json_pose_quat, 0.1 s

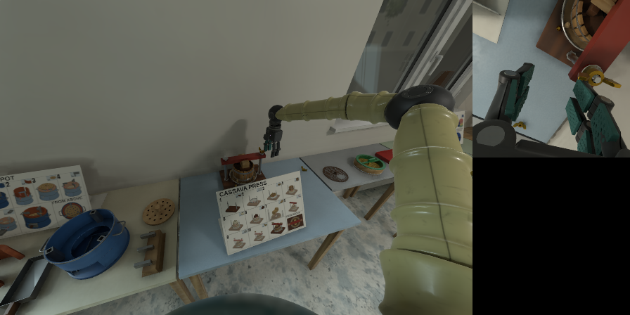R 874 -329 248, 1 -1 -100, 94 34 1, 56. Base. Camera 137 -14 779, 79 -11 -60, -14 -99 0
{"arm": {"position": [0.874, -0.329, 0.248], "rotation": [0.005, 0.575, 0.818, 0.000], "gripper": 0.056}, "base": [0.000, 0.000, 0.000]}

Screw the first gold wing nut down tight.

{"arm": {"position": [0.857, -0.304, 0.247], "rotation": [0.005, 0.550, 0.835, 0.000]}}
